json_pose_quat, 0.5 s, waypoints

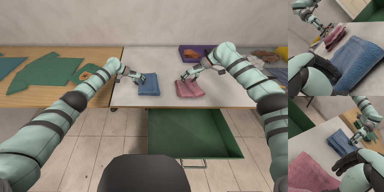R 573 -271 903, 0 0 -100, 2 100 0, 39, tips 13 13 104, 18 65 105, 3 65 105. L 610 24 840, 0 -28 -96, -2 96 -28, 26, tips 13 -20 104, 18 -58 105, 3 -58 106. Base. Head 0 45. Camera 157 -1 1327, 58 0 -81, 0 -100 0
{"right": {"position": [0.573, -0.271, 0.903], "rotation": [0.001, 0.010, 1.000, 0.000], "gripper": 0.039, "thumb": [0.013, 0.013, 0.104], "index": [0.018, 0.065, 0.105], "middle": [0.003, 0.065, 0.105]}, "left": {"position": [0.610, 0.024, 0.840], "rotation": [0.001, -0.010, 0.990, -0.143], "gripper": 0.026, "thumb": [0.013, -0.020, 0.104], "index": [0.018, -0.058, 0.105], "middle": [0.003, -0.058, 0.106]}, "base": [0.000, 0.000, 0.000], "head": [-0.001, 0.787]}

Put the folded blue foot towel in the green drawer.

{"right": {"rotation": [0.002, 0.011, 1.000, 0.000], "index": [0.017, 0.065, 0.105]}, "left": {"position": [0.611, 0.019, 0.839], "rotation": [0.000, -0.010, 0.988, -0.151], "gripper": 0.001, "thumb": [0.013, -0.026, 0.105], "index": [0.018, -0.049, 0.106], "middle": [0.003, -0.049, 0.105]}, "head": [-0.002, 0.788]}
